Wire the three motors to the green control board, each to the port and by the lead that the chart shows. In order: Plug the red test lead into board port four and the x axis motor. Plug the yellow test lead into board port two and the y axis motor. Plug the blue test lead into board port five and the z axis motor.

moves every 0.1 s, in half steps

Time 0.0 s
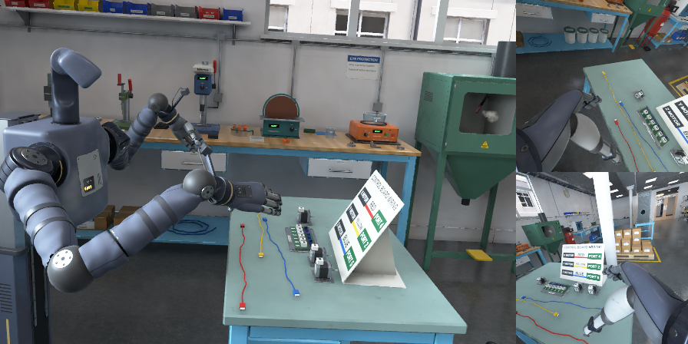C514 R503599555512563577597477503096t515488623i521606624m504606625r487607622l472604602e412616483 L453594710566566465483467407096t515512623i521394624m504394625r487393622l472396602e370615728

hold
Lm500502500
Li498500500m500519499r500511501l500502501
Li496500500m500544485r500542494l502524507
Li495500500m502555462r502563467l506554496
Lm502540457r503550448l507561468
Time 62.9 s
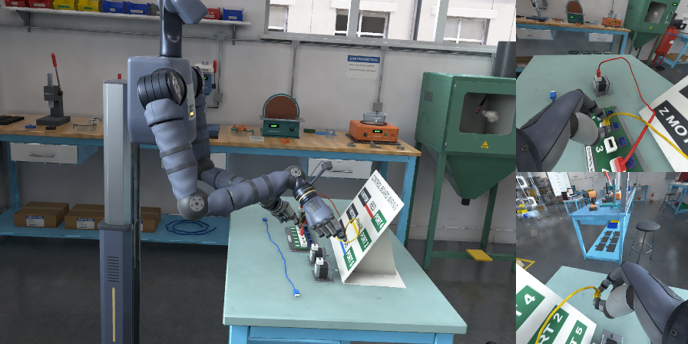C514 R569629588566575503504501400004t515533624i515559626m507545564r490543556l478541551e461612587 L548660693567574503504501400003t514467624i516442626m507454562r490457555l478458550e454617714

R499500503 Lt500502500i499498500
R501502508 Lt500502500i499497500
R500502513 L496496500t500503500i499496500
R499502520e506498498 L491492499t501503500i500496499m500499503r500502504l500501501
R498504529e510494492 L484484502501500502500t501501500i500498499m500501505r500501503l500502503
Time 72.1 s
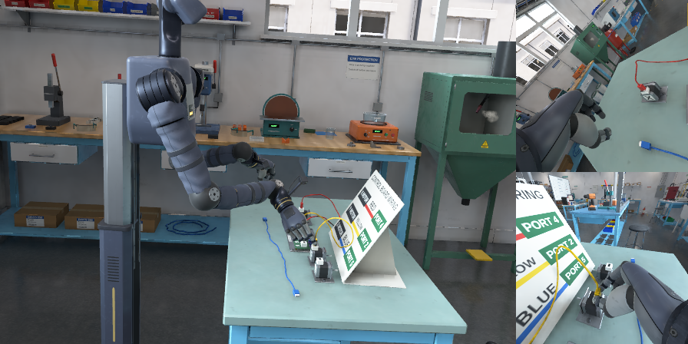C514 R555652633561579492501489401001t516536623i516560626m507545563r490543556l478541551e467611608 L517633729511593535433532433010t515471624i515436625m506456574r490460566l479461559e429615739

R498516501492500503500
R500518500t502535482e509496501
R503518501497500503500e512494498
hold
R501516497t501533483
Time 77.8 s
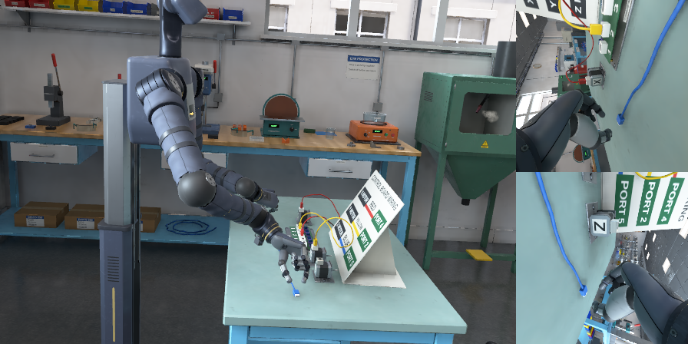C514 R537660576510563423599500513014t515526624i515567625m506544574r490540566l479539559e467590552 L518660726490563577401501487014t515473624i516433625m506456574r490460566l479461559e441615741

R500512500 L500512500501500502500
R500520500 L500520500
R500524500 L502524499
R500526500 L502526499
R500526500e505504509 L500526500
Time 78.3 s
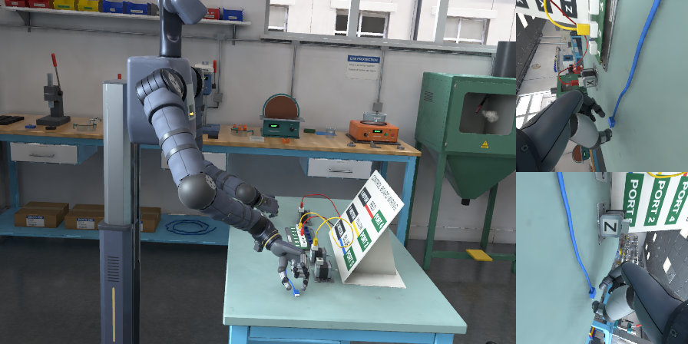C514 R537666576509563423599500512014t515526624i515567625m506544574r490540566l479539559e467592554 L518666726489563577401500487014t515473624i516433625m506456574r490460566l479461559e442616740

R500520500 L500520500
R500512500 L499514498
R500506500
R500502500 L500502500
hold
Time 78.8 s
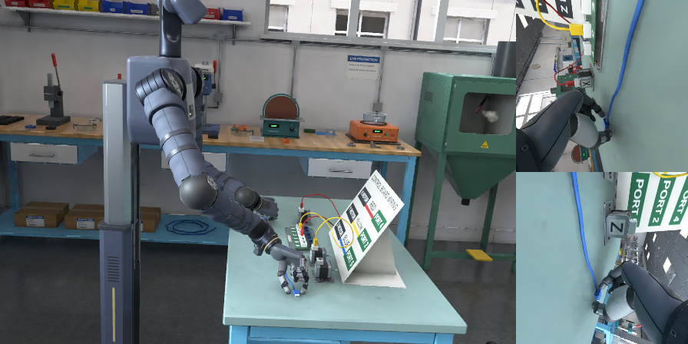C514 R537668576510563423599500513014t515526624i515567625m506544574r490540566l479539559e467593555 L518668726490563577401500487014t515473624i515433625m506456574r490460566l479461559e442616739

L500502500500498500500
hold
Rt500503500i500496500 L500502500500500500500t501495500i500503500
Rt500504500 Li500504500
Ri500495500 Lt501495500i500504500
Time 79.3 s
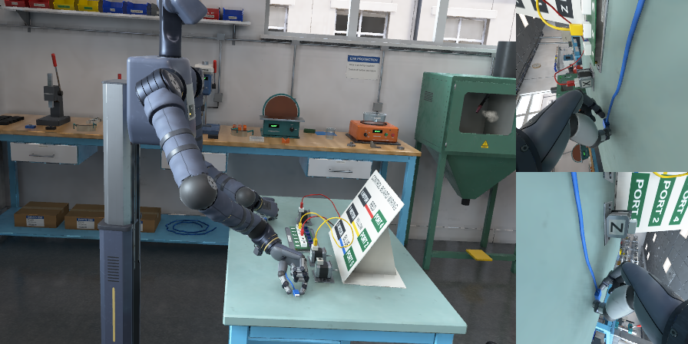C514 R537668576510563423599500513010t515529624i515565625m506544574r490540566l479539559e467593555 L518668725489563577401500486009t514470624i515434625m506456574r490460566l479461559e442616738

Rt501503500i501495500 Lt501495500i501505500
Rt501503500i501494500 Lt501495500i501505500
Ri501494500 Lt501495500i501506500
Rt500503501i501493500 L499502503t501495500i501507500
R500502500500500500500t500499500i501495499 Lt500499499i500504499
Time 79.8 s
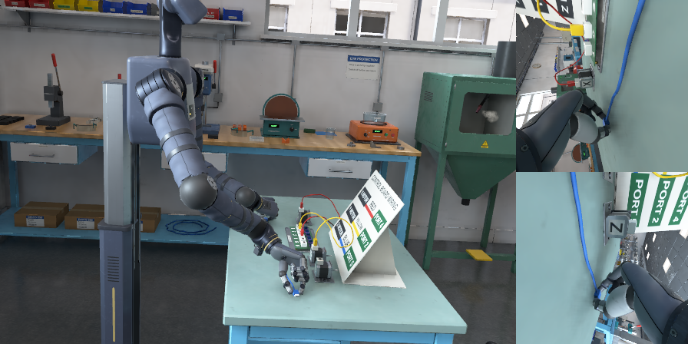C514 R537668576510563423599500513005t515532625i515560627m506544574r490540566l479539559e467593555 L518668725490563577401501486003t515466625i515438627m506456574r490460566l479461559e442616738

Rt500505498i501491497m500500499r500500499 Lt501492497i501509496m500500499r500500499l500500499
Rt501513496i502486495m500500497r500500497l501501498 Lt502486495i503515494m500500497r500500497l500500497
Rt502518494i503484493 L498502501t502482494i503518494l501500497
Rm500500497r500500497l501500497 Li503517494m500500497r500500497
Rt502517494i503483493m500500497r500500497l500500497 Lm500500497r500500497l501499498
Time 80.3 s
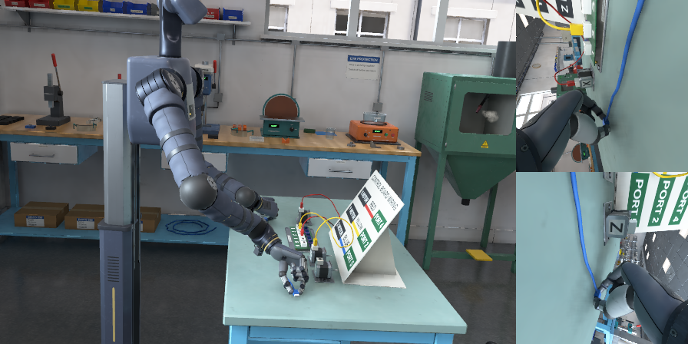C514 R537668576510563423599500513003t515533624i516559625m507544571r490540562l479539557e467593555 L518668726490563577401501486002t515465624i515439626m506456571r490460563l479461556e442616738

Rm500500497r500500497 Lm500500497l501499498
Rm500500497r500500497l500500498 Lm500500497r500500497l500500498
Rm500500497r500500497l500501498 Lm500500497l500500498
R498496501 L499496498m500500497r500499497l500500498
R499488503t502516495m500500497r500501498l500501498 L499490496
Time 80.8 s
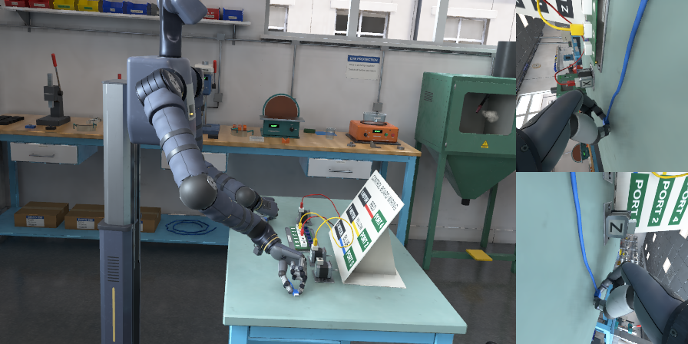C514 R537668576510563423599500513003t515533624i516559625m507544567r490540558l479540553e467593555 L518667725489563577401500486002t515465624i516439625m506455566r490459559l479460553e442616738

R503472503503502497500t502514496i503485495m500500497l500501498 L502478493497498497500t502486495i502514495m500500497r500499498l500499498
R505458502506506493500t501509498i502490498m500500497 L503470490493496494500t501491497i501509497r500499498
R506448500511512490500t501507498i501492498m500501498r499501499l500501499 L505464483490492489500t501493498i501507498m500500497
R508442499517514487500 L507462478486490484500m500500499r500499499l500499500
R512438493520518484500r499502499 L510460475484488478500i501508498
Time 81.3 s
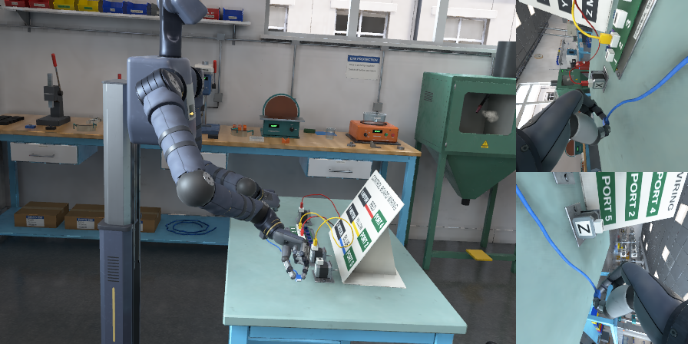C514 R539655577509570429600491503005t515532624i516559626m507545563r490541557l478542551e466589551 L519659721492571570403509480003t515465624i516439626m506455563r490458556l478459551e441616737

R514438491521520482500t501508498e499480479 L512460474481486477500
R514440491521520482500e499480481 L513460472479486478500e501502487
R516442492521520482500 L513462472479486478500
R518444491521522482500 L512462470477484479500
R517446489521522482500 L512462470477484479500
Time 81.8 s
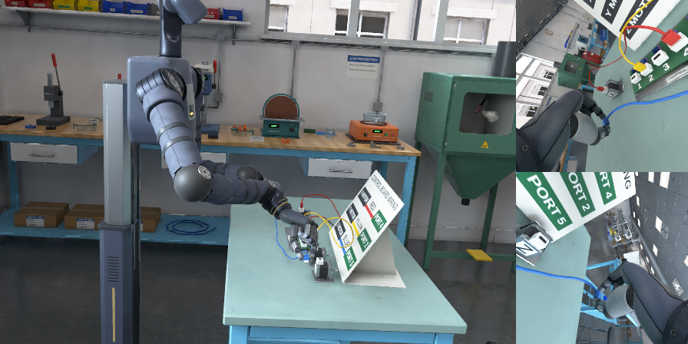C514 R543639575510582443595475480005t515532624i516559626m507545563r490543556l478542551e465585546 L523649712500585553410523463003t515465624i515439626m506455563r490458556l478458551e441617732

R517450489521520482500 L512462470479484478500
R517454489521520482500 L512464470479484478500
R519456489522520484500 L512466468477486479500
R521458488521520482500e504488492 L510468469477486479500
R521462488521520482500 L510470471477484479500
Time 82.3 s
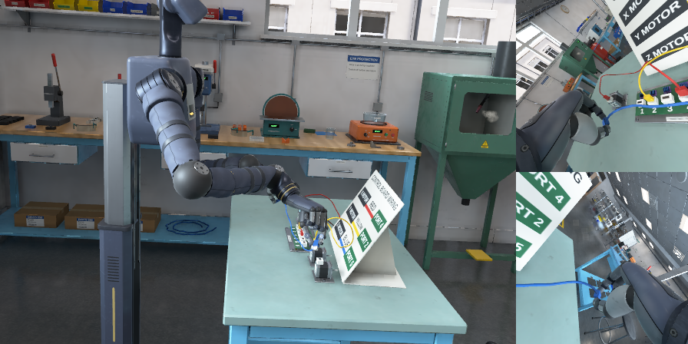C514 R549627572515590459583466456005t515532624i516559626m507545563r490543556l478542551e465582544 L527639703512593534423530444003t515465624i515439626m506455563r490458556l478458551e440619724

R519464489523520481500 L509472471478484480500
R519470489523520481500 L507474474479486478500
R521472488521520482500 L506478476479486478500
R519476489521520482500 L504484477479486478500e494500483
R519480489521520482500 L505488479479484478500e493500486
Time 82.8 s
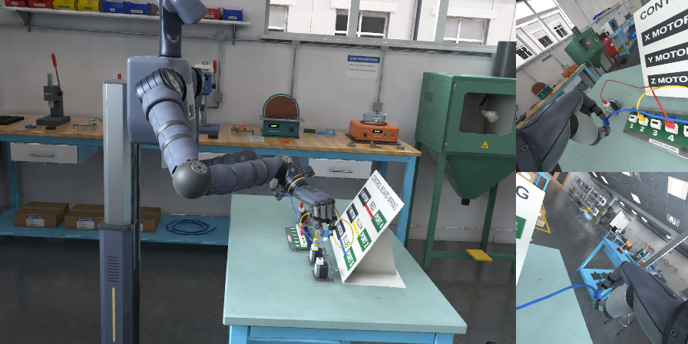C514 R554619569525593475566464434005t515532624i516559626m507545563r490543556l478542551e465582544 L529633695528594518438532428003t515465624i515439626m506455563r490458556l478458551e439619717

R521484488521520482500 L503494480479484478500
R519486489521520482500 L503500480479486478500
R517492489523520481500 L503506480479486478500
R517496489523520481500 L504512475480484480500e498500494
R517500489521520482500 L505518473480484482500e511500500
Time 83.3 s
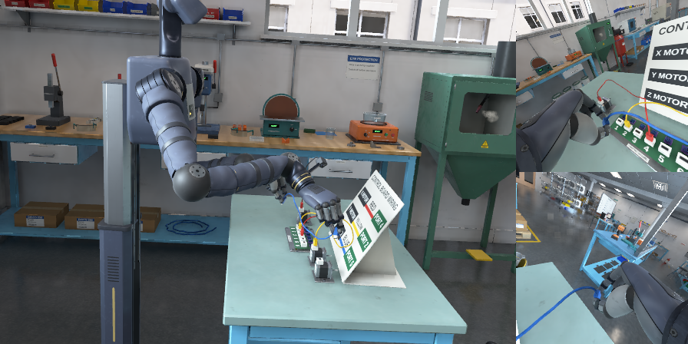C514 R560617567538592489546470416005t515532624i516559626m507545563r490543556l478542551e464584546 L531635688545589505456527414003t515465624i515439626m506455563r490458556l478458551e436619713

R518504491521520482500 L509524471479484482500e508500493
R518510491521520482500 L511530466477482483500e512500487
R516514490521520482500 L511534460476482486500e521500488
R514518491523520481500 L512538457476480487500e534498488
R514522493523520481500 L516540456479478489500t501491497i501509497e545496483
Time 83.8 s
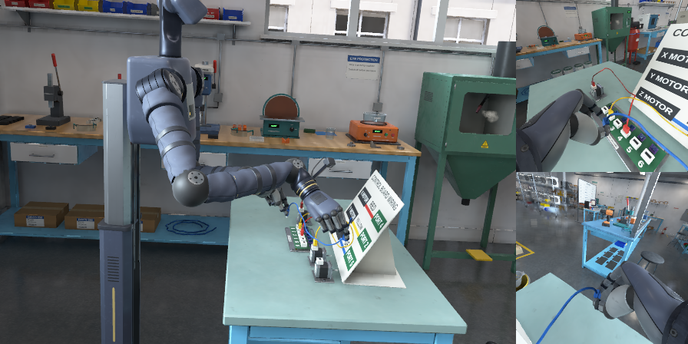C514 R565620565553585499524484404005t515532624i516559626m507545563r490543556l478542551e464589549 L535644677558582496476512404003t515465624i515439626m506455563r490458556l478458551e442619710

R512528493521520482500 L519538459481476490500t501492498i501508498e552494479
R510532492521520482500t502509498i501493498m500500501 L520536461481474490500t501490497i501510497e552492474
R509532495520518484500 L519532465484476491500t502488496i502511496e549490471
R507530495516516486500 L517524472489478493500t502487496i502513496e541488472
R504522499511512490500 L512516481492484496500t502485495i503515495e531490480
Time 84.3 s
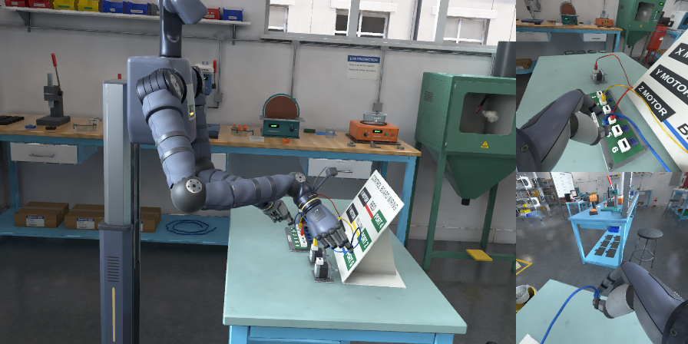C514 R568628563565576503506499400005t516533624i516559626m507545564r490543556l478542551e462595554 L540652668565576499499500400002t515465624i515439626m506455563r490458556l478458551e455616703

R502512499506508493500 L507508489495492498500t502484494i503516494m500500499r499499499l500500499e523494492
R501506502 L503502497497496499500t501489497i501511497e515496501
R500502500502500499500 Lt501493498i500508498e513498506
L500500500l501500500
Lm500500501r500500501l501500501e512498508
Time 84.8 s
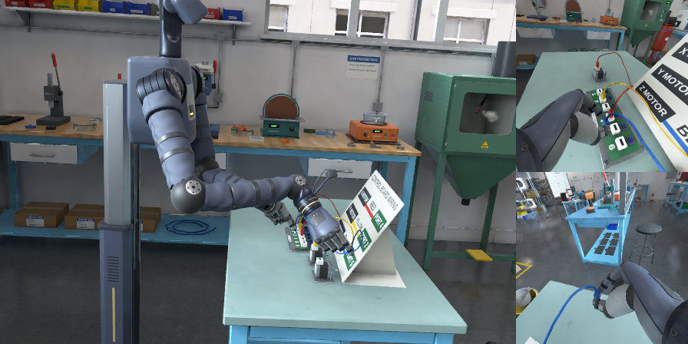C514 R569629563567574504504501400005t516533624i516559626m507545564r490543556l478542551e462596555 L541653667566575500502499400003t515465624i515439626m506455562r490457556l478458551e459615703

hold
L501500502e512498510
hold
hold
hold
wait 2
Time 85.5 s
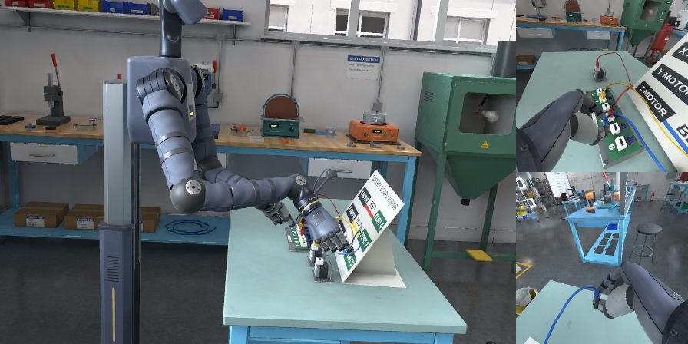C514 R569629563567574504504501400005t516533624i516559626m507545564r490543556l478542551e462596555 L541653667566575500501499400003t515465624i515439626m506455563r490457557l478458551e462615705

hold
L512502498502494499500
L523504498504492499500e532486482
L528506496503494501500e542484493
L528508500e540486500
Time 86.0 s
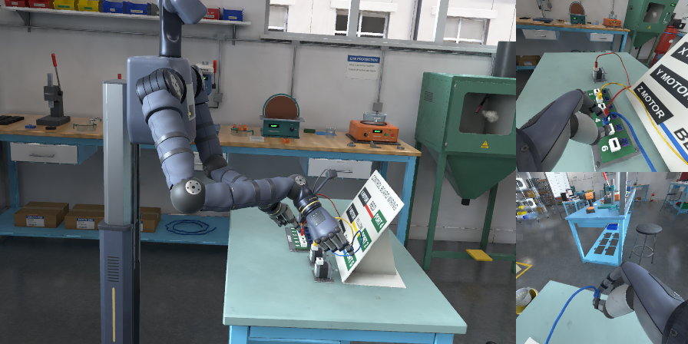C514 R569629563567574504504501400005t516533624i516559626m507545564r490543556l478542551e462596555 L546654667566575504506501400003t515465624i515439626m506455563r490457557l478458551e467612702

L522508501500500500500e530488502
L515508501e520490503
L507508502e514494503
L501510502e510496505
L500510500e510496503
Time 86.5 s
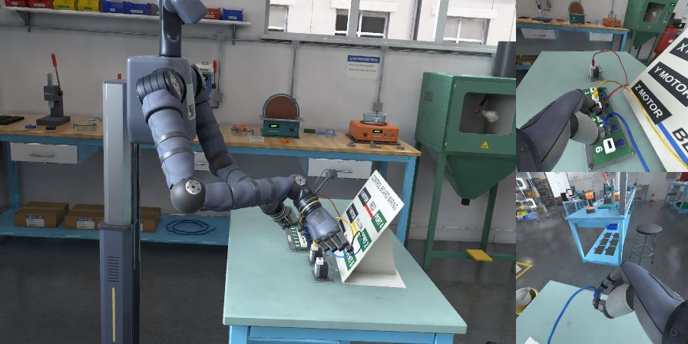C514 R569629563567574504504501400005t516533624i516559626m507545564r490543556l478542551e462595555 L548657667566575504506501400003t515465624i515439626m506455563r490457557l478458551e473610703

L500510500e510498503
L500510500e510498503
L500508500e509496501
Rt500508497i501492497 L500506500t500492498i501509497e506498500
Lt500490497i502511496
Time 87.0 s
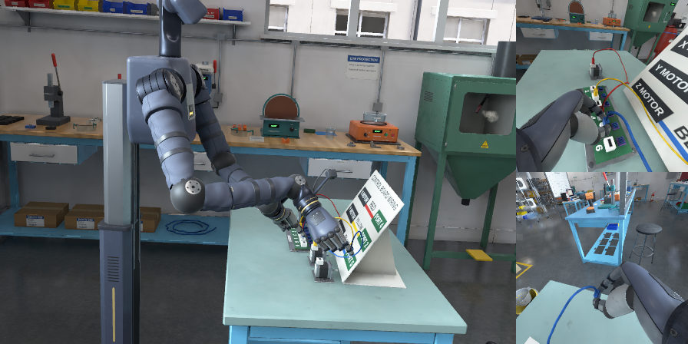C514 R569629563567574504504501400005t516533624i516559626m507545564r490543556l478542551e462596555 L548658667566575504506501400003t515465624i515439626m506455563r490457557l478458551e475609703

Lt500488496i502513496r500500499
Lt500486495i502514495
Lt501485495i503515495
Lt501484494i503517494l500500499
L500504500501500502500t503473488i505528487l500501500
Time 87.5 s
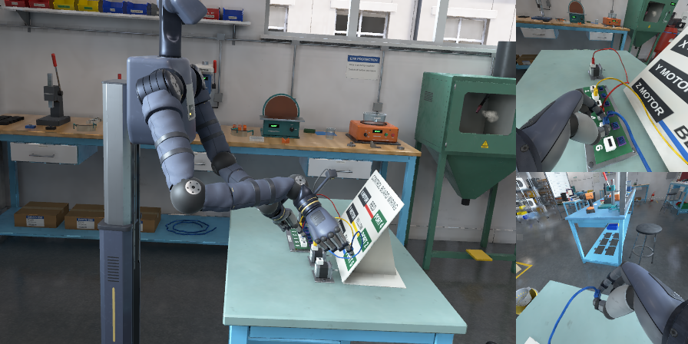C514 R569629563567574504504501400005t515533624i516559626m507545564r490543556l478542551e462596555 L548658667566575504506501400002t515464624i516439625m506455563r490457556l478458551e475609704

L502506499501498504500t505463480i507538479e511494494
L502506499503500503500t505463480i508538478l501500500e515492499
L500508500503508503500e510496511
L501510502503508503500i508539478l500499500e508496510
L502512499503500501500e509494495
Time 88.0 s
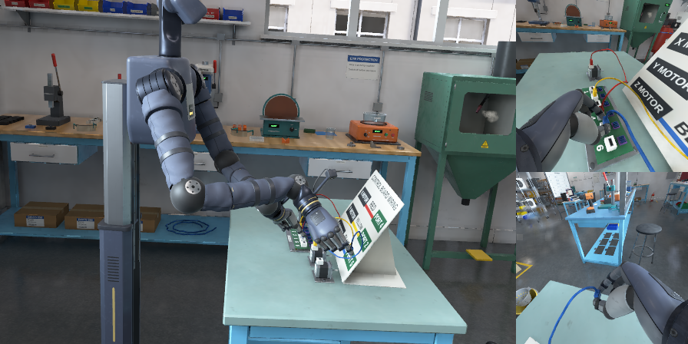C514 R568629563567574504504501400005t515533624i516559626m507545564r490543556l478542551e462595555 L548659667565576505503504400001t516463623i515439625m506455563r490457556l478458551e478608705

L502514499503496501500e510494488
L499514498503498503500e510494492
L502516499503500503500e509494495
L504516500e511492494
L504516500501500502500e509494495
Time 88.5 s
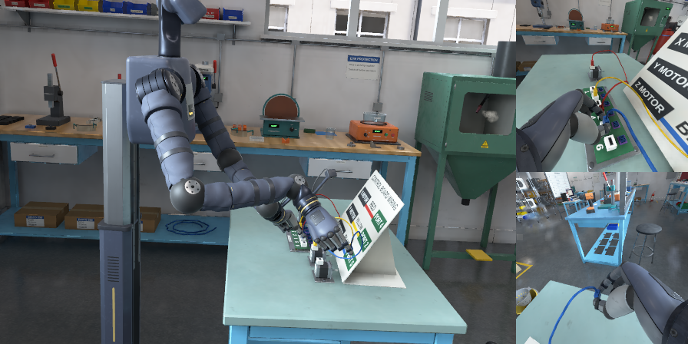C514 R568629563567574504504501400005t515533624i516559626m507545564r490543556l478542551e462596555 L549659667565576508505506400000t517462623i516439625m506455563r490457556l478458551e481606703

L500518500503500501500e507496495
L502514499e507496495
L504514499501502504500t502465480m500499499e509494495
Le509492495
L503514501
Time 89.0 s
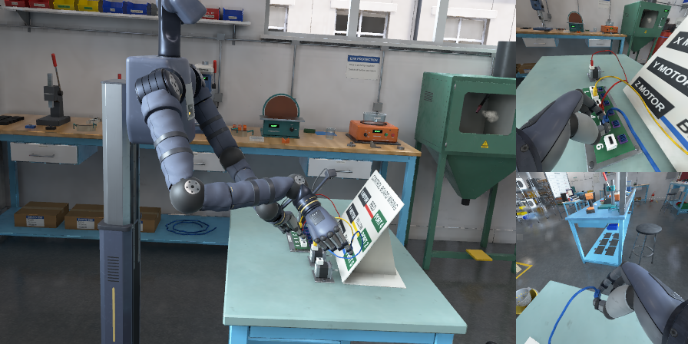C514 R568629563567574504504501400005t515533624i516559626m507545564r490543556l478542551e462596555 L549660667565575509504508400000t517462623i516438625m506454562r490457556l478458551e483604702

L503512501499500503500
L501508502494500502500
L501506502492500501500t501466482i508540477e504502516
L500502504492500501500
L499502503492500503500
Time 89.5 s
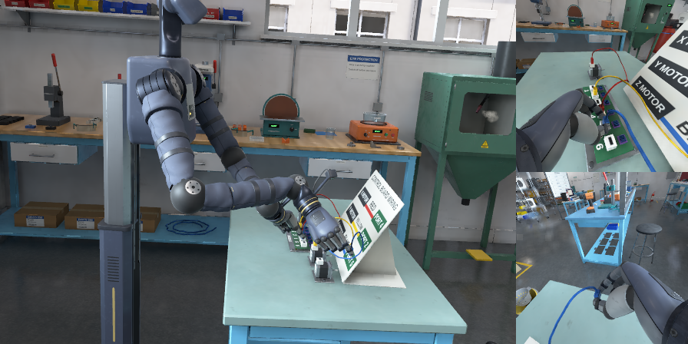C514 R569629563567574504504501400005t515533624i516559626m507545564r490543556l478542551e462596555 L549660667565576505505503400001t516463623i516439625m506454562r490457556l478458551e484604705

L501502502496500501500
hold
hold
L500508500503500501500t504464481i508540477
L502510499507500502500
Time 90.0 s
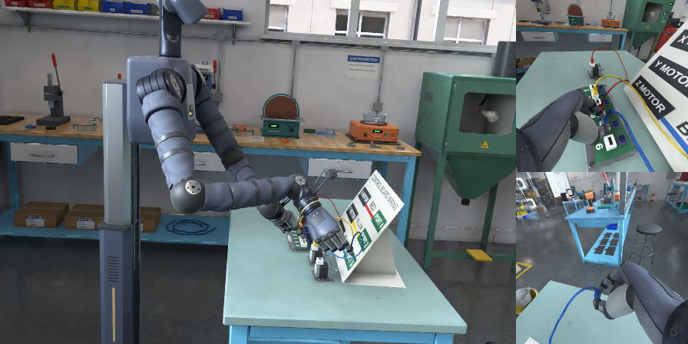C514 R569629563567574504504501400005t515533624i516559626m507545564r490543556l478542551e462596555 L549660667565576506505504400001t515462623i516439625m506454562r490457556l478458551e484604705

L499512498509502501500
L499516498507502502500
L500516500505500502500
L502516499
hold
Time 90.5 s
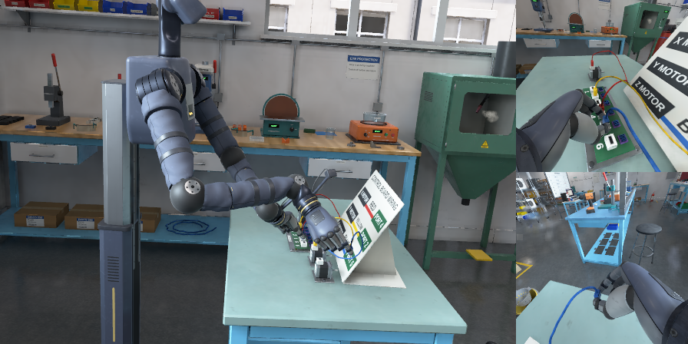C514 R568629563567574504504501400005t515533624i516559626m507545564r490543556l478542551e462596555 L549660666565575510505509401000t517462623i516438625m506454562r490457556l478458551e484604702

Lt502466482
L501510502495500504500
L501504504491500503500
L501504504
L501504502496500501500
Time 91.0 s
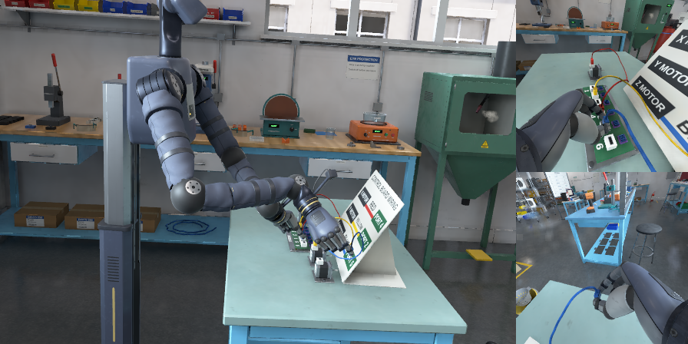C514 R569629563567574504504501400005t515533624i516559626m507545564r490543556l478542551e462596555 L549660667564576507505505400001t516462623i516438625m506454562r490457556l478458551e484604704

hold
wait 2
L500500500
L500496500
hold
Lt501472486i506535482
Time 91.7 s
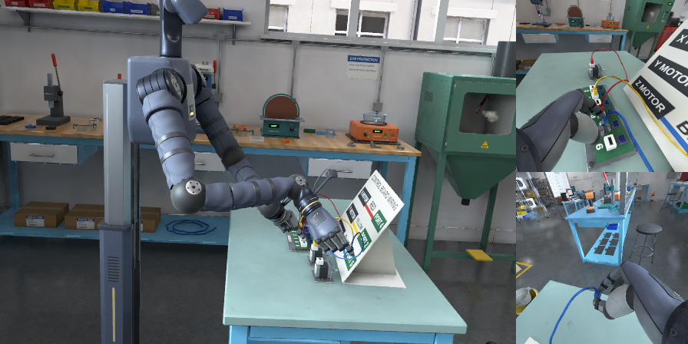C514 R569629563567575504504501400005t515533624i516559626m507545564r490543556l478542551e462596555 L549660667564577506505504400001t515462623i516438625m506454562r490457556l478458551e484604705

Lt500479491i505528487m500500499r500499498l500499499
Lt500484494i504524491r500499499
Lt500486495i503520493l500500499
Lt500494498i500507498m500500501r500501501l500501501
Lt500499500i497499500m500500501
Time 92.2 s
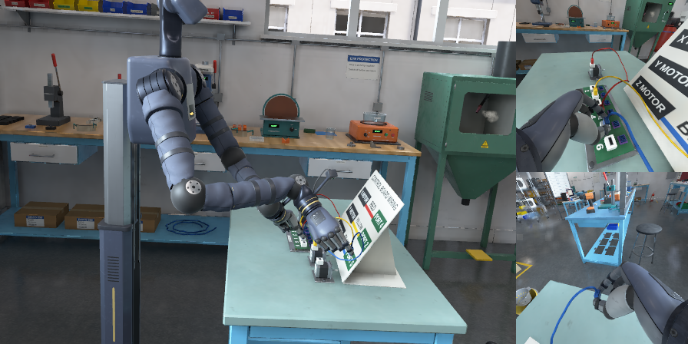C514 R569629563567574504504501400005t515533624i516559626m507545564r490543556l478542551e462596555 L549660667564577506505504400002t515464624i518439626m506454562r490457555l477458550e484604705

Lt500501500i498497500
Lt500502499i499497499
L497498499i499498499
R499500503 L493494498e508496505
R500502511 L487486499i500499500
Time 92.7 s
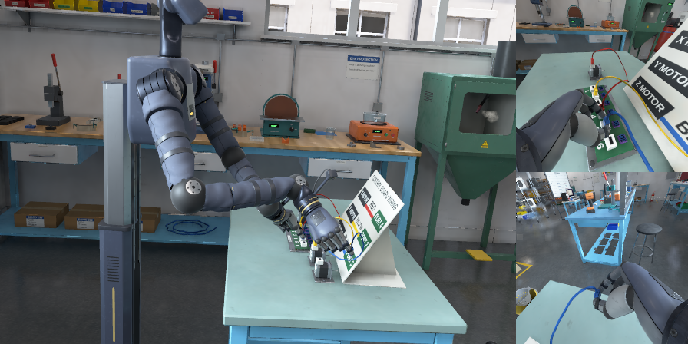C514 R569629563567574504504501400005t515533624i516559626m507545564r490543556l478542551e462596555 L548659666564577506505504400007t514467623i516434625m506454562r490457556l477458551e484604705

R500504523 L482476502e493508515
R499506543 L474464512t501503501i500501500m500501504r500501502l501500501e477518524
R498510563 L470454524i499502500m500502507r500502506l501502505e466524534
R495514579 L470446539m500502507r500500505l501501503e449532540
R491516584 L469444554m500501505r500501503l501502505e422542537
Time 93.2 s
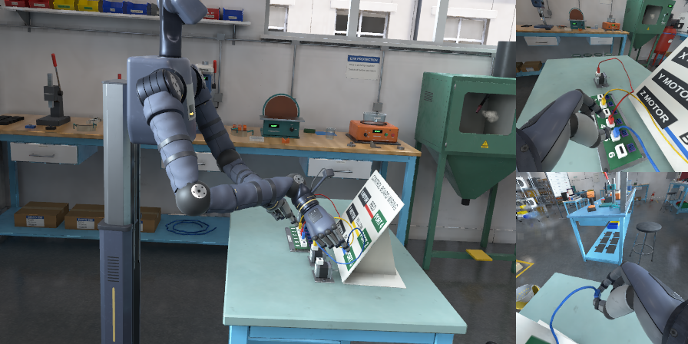C514 R568632576567575504504501400005t515533624i516559626m507545564r490543556l478542551e464600562 L541648671564577506504504400008t515469624i515435625m506457568r490459561l478460555e477609713

R484518585e511520543 L468446569t500501500m500499504r500500502l500500503e411540537
R477520581e505520543 L467450578m500499503r500500502e417530541
R468524576e496522540 L465456579m500500502r500500502l500500502e430520547
R457528569e486522533 L465466579m500500502r500500502e441512554
R451528558 L469476573r500500502e448506549
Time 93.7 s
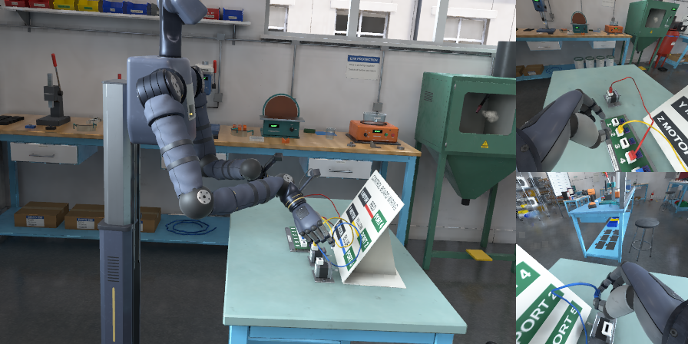C514 R561638598567574504504501400005t515533624i516559626m507545564r490543556l478542551e464606573 L532635691563577505504504400009t515470624i515436625m506457573r490459564l478460558e457616726

R446528545 L474484563r500500502l501500501e445506535
R451526529 L481492546e452504520
R458522513 L487496528r500501501e468502512
R472514504 L494498513e485500506
R485508499 L499500503
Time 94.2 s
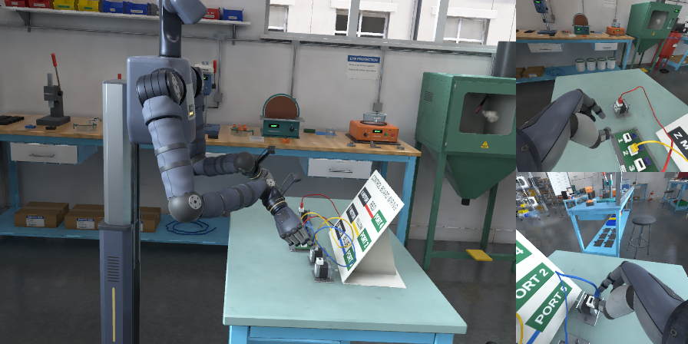C514 R549644605567574504504501400005t515533624i516559626m507545564r490543556l478542551e457609575 L527633702564577506504504400009t515470624i515436625m506456574r490460566l479460559e447617731

R494504500
R498502501
hold
hold
hold
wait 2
